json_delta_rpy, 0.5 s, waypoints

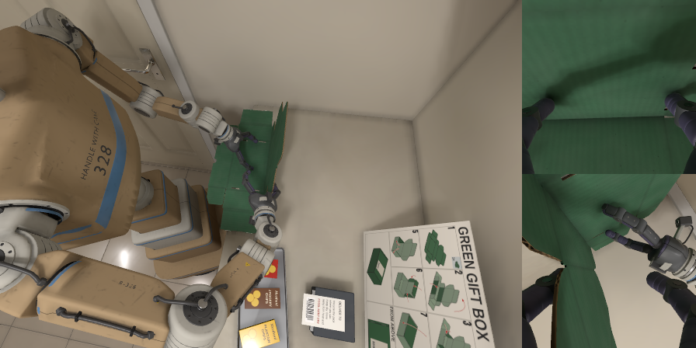R 452 -94 946, 14 90 -41, -79 35 51, 72, tips 0 -44 146, 0 44 147. L 456 52 858, 51 -21 -83, 37 93 0, 106, tips 0 62 146, 0 -61 147. Base. Camera 403 -403 1670, 7 41 -91, 97 -25 -4

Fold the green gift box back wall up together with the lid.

{"right": {"position": {"x": -44.4, "y": 19.3, "z": -11.1}, "rotation": {"roll": -7.2, "pitch": -18.3, "yaw": 1.3}, "grip": 0.53, "thumb": {"thumb_x": 0.0, "thumb_y": 5.3, "thumb_z": -0.3}, "index": {"index_x": 0.0, "index_y": 0.3, "index_z": 0.0}}, "left": {"position": {"x": -3.4, "y": 0.7, "z": -14.0}, "rotation": {"roll": 1.4, "pitch": 0.8, "yaw": -0.8}, "grip": 0.73, "thumb": {"thumb_x": 0.0, "thumb_y": -6.1, "thumb_z": 0.9}, "index": {"index_x": 0.0, "index_y": -1.1, "index_z": 0.0}}, "base": {"forward": -0.1, "left": 0.0, "turn_left": 0.0}}
